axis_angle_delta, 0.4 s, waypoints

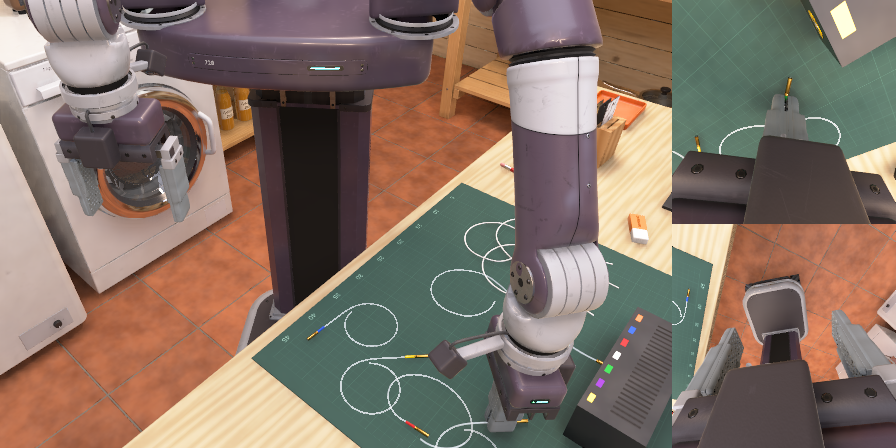R 410 -113 196, 0 0 -100, 0 -100 0, 94. L 522 313 14, 1 -4 -100, 99 16 1, 2. Camera 874 172 582, -76 -9 -65, -11 99 -1

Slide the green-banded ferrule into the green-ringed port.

right position: 0.0 0.0 0.0; rotation: 0.52 -0.86 -0.02 0.1
left position: -1.4 1.0 3.1; rotation: 0.05 0.00 -1.00 7.5; gripper: 0.0
